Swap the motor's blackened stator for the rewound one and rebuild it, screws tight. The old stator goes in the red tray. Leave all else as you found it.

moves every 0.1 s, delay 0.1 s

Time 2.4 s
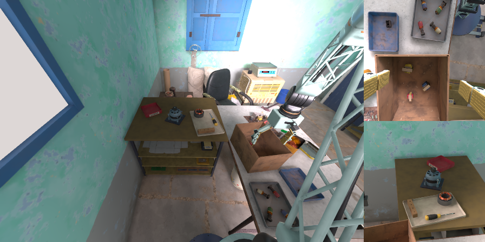C541 R640661382500600500400500501176e608475329

hold
B500503500
B500512500
B500525500
B500537500
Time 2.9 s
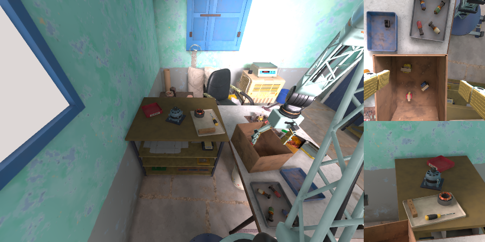C541 R640661382499600500400499501176e609476329

B500547500
B500554500
B500559500
B500561500
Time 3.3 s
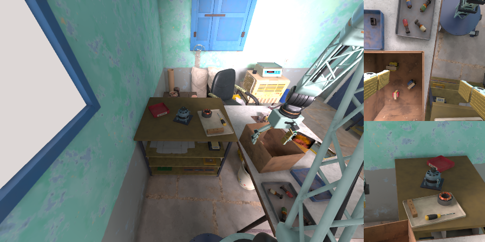C541 R640661382500600500400500501176e611476329

B500560499
B500557499
B500551500
B500542500
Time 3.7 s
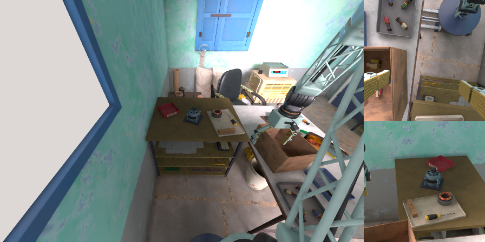C541 R640661382500600500400500501176e611475329

B500532500
B500520500
hold
hold
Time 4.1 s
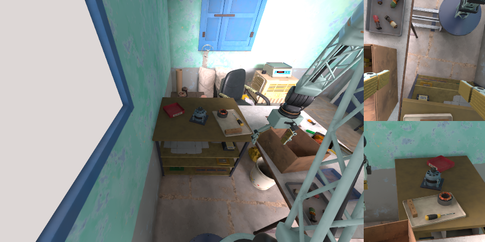C541 R640660382501600500400501501176e608475329

hold
hold
hold
hold
R495499507500500500460
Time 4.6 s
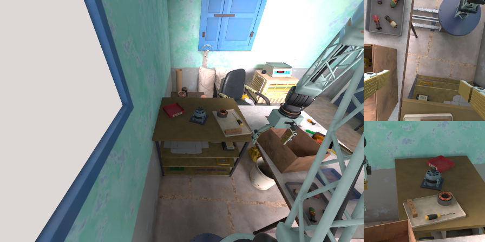C541 R640661382500600500400500501176e608475329

R488498515500500500460
R479498527500499500460
R472497535
R468496541500499500460
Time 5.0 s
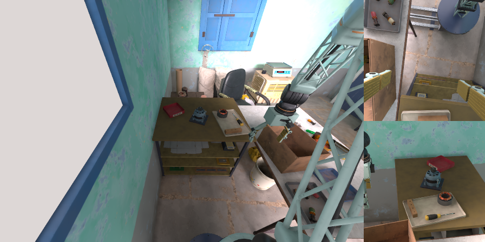C541 R635660388500600500400500501164e604476332

R466496543500499500460
R466496543501499501460
R466496543501500501460
R467496542502500501460
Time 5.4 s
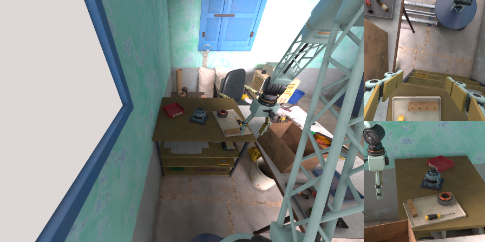C541 R621658406501600499400501500110e594479341

R467496543502499501500
R467495543
R466496543
R466497543
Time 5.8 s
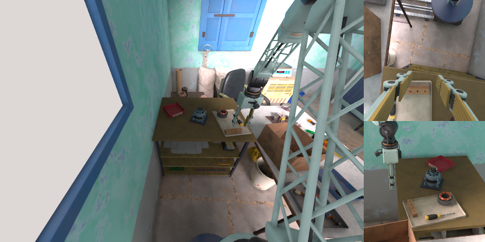C541 R607656425501600499400501499070e585484350

R467496543502499501500
R467496543
R466496543501499501500
R466497543
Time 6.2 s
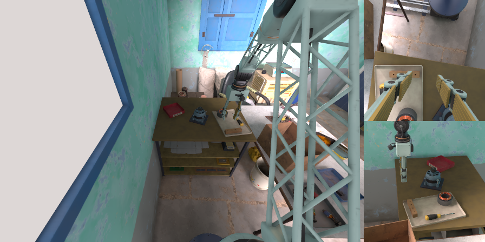C541 R592654443501600499400501498070e576490358

R467498543502499501500
R467499543
R467500543
R467503544
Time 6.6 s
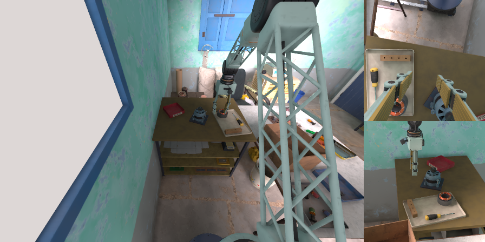C541 R578653461501600498400500497070e568499368

R467506543
R468509542
R470512539
R478510530
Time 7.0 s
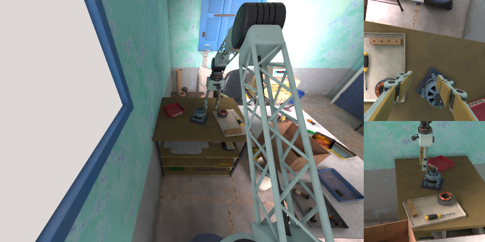C541 R563655479500600498400500497070e560513378

R486507520
R494503509
R499501504
hold
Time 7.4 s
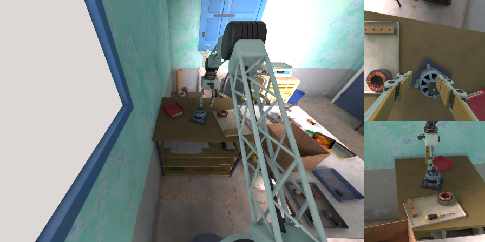C541 R556658489501600499400500497070e555522384

hold
hold
R500500500
R497501503
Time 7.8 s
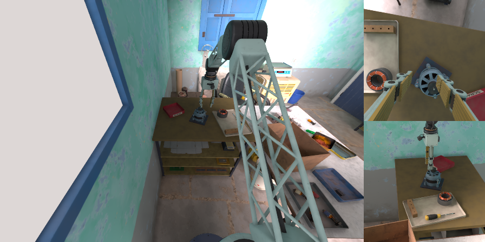C541 R556658489500600500400500497070e556521383

R493502507
R486505514
R479508521
R477512522
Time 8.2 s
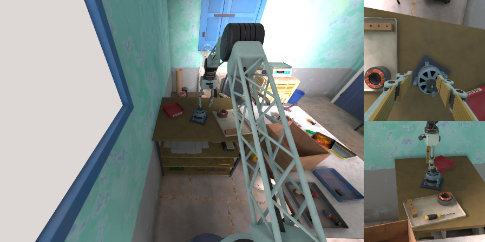C541 R553659492500600500400500497070e554524385

R483516516
R491518509
R497521504
R499520501
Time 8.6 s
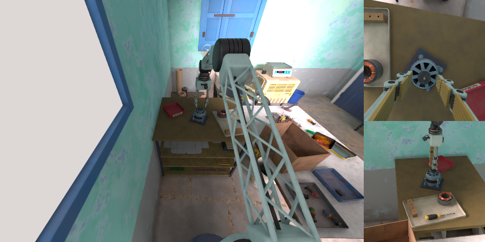C541 R546665499500600499400500497070e550536391

R500517500
R500511500
R500504500
hold
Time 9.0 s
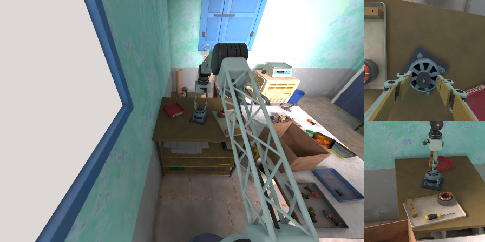C541 R546672499500600500400500497070e550539392

hold
R500500500500499500460
R500500500500499500460
R500500500500500500460
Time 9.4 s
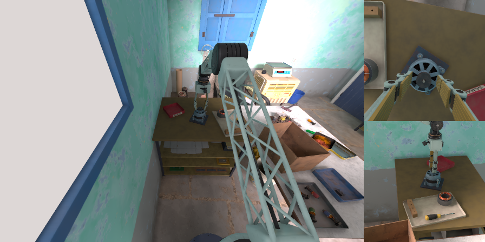C541 R546672499500600500400500497070e550539392

R500500500500500500460
R500500500500500500460
R500500500500500500490
R500500500500500500490
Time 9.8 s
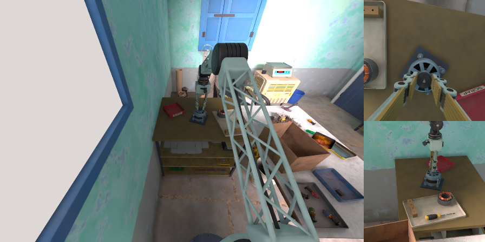C541 R546672499500600500400500496039e550539392

R500500500500500500490
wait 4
R500496500
R500493500
R500488500
R500487500
R500486500
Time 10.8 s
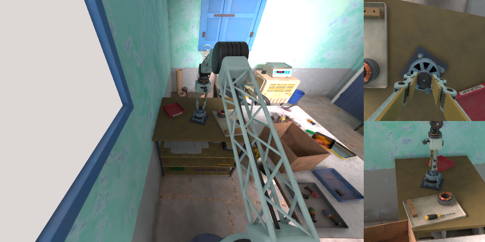C541 R546670499500600500400500496038e550537391

R502483499
R513483496
R526487493
R540495489
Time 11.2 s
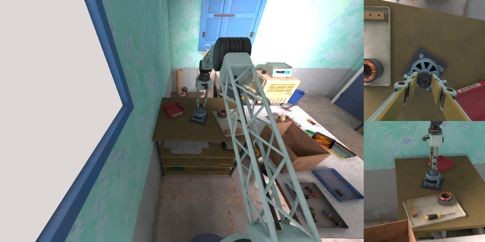C541 R548663499500600500400500496038e551533389

R547504486
R550511485
R549514485499499500500
R548520486499498499500
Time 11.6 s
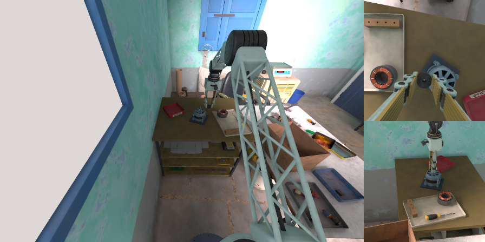C541 R567664493499600500400499496038e562528387

R546525487499498499500
R543529487500498499500
R542531488500497499500
R541532488501497499500
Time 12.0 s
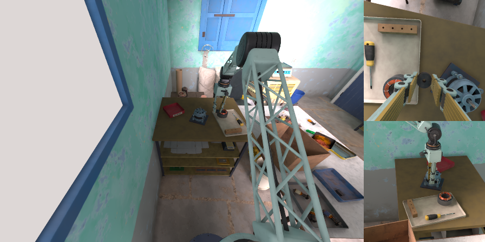C541 R586674487499600499400499493038e574530387

R539533488500497499500
R538534488500497499500
R536531490501497499500
R528524492501497499500
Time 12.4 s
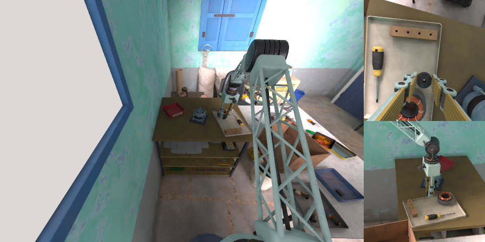C541 R603688482499600499401499488038e585536388

R518515495
R508506497
R502502499
hold
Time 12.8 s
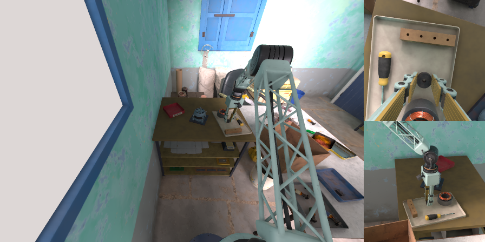C541 R612696480499600500401499486038e591540388

hold
R500507500
R500513500
R500515500
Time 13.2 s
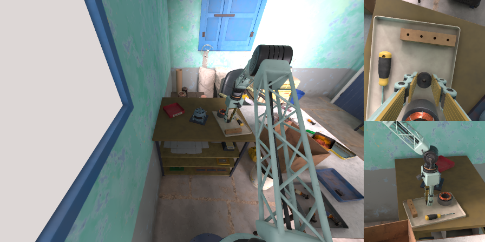C541 R612696480500600500401500486038e590541389

R500510500500500500523
hold
hold
hold
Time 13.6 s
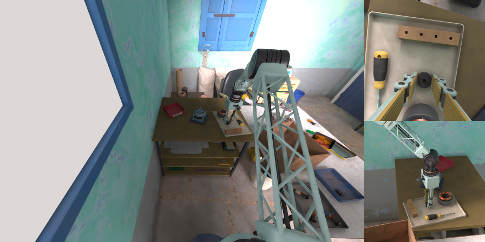C541 R612701480500600499401500486038e591544390

hold
hold
hold
hold
R500493500
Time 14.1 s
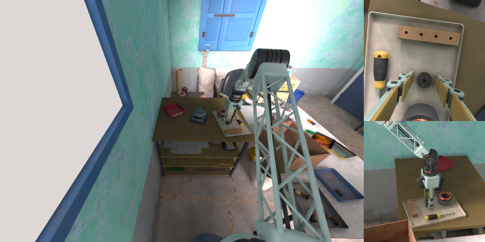C541 R612701480500600500401500486062e591544390

R501485500501500500490
R507474500504500500500
R514471500508500501500
R525479501515499503500
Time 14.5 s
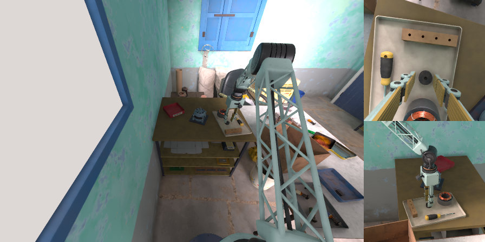C541 R614693480500600504401500486052e591538387

R533491501519499504500
R533499500519500504500
R528499500516500503500
R523500499513500502500
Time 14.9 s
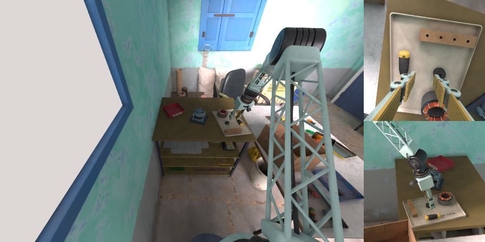C541 R626689480495596528401500485052e601526378

R519500500510500502500
R515500500509500501500
R513500501508500501500
R512500500507500501500
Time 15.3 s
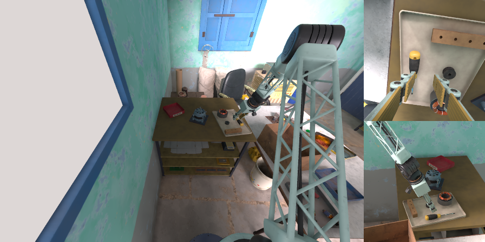C541 R634689480493590542401500485052e609523374

R512500500507500501500
R512500499507500501500
R512500500507500501500
R510500501507500501500
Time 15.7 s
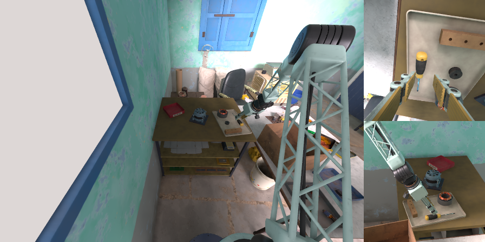C541 R639689480492586551401500485052e614523372

R509499501506500501500
R507499501
hold
hold
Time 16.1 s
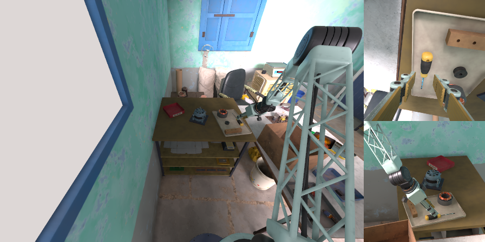C541 R642689480491582556401500485052e618524370

hold
R500506500
R500514500
R500520500501500500500
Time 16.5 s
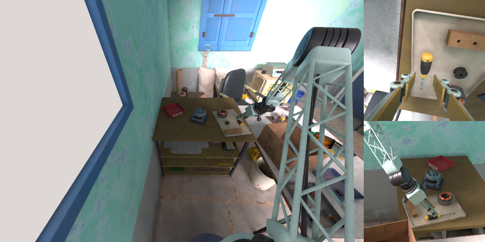C541 R642691480491582556401500485052e619525371

R500520500501501500500
R500518499
R500514500
R500508500
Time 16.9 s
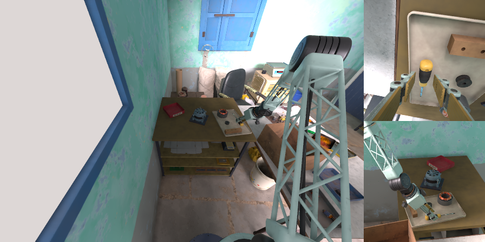C541 R642699480492582557401500486052e620531373

hold
hold
R500499500500500500460
R500500500500500500460
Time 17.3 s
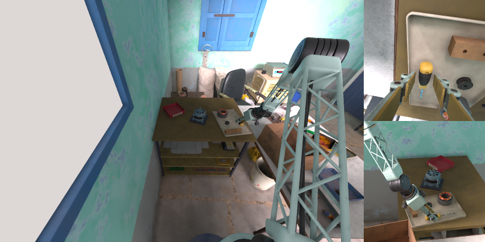C541 R642700480492582557401500486052e620532374

R500500500500500500460
hold
R500500500500500500460
R500500500500500500490
